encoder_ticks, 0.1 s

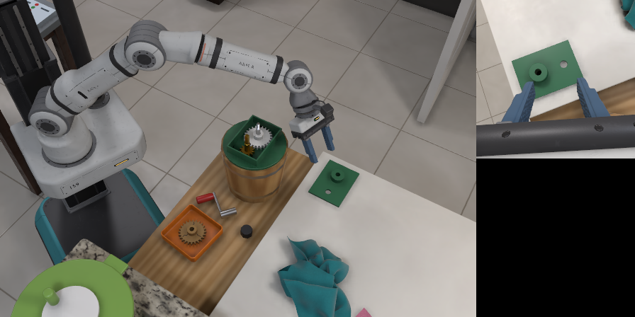R joints -52 45 64 -29 52 -121, 587 544 173, 52 5 -85, 13 -99 2, 54. Torso joints 380. Camera 1208 -97 1306, -51 31 -80, 55 84 -2
1452,2561,2772,1721,2641,668,54,380

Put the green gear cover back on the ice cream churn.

1459,2665,2635,1731,2662,645,54,380
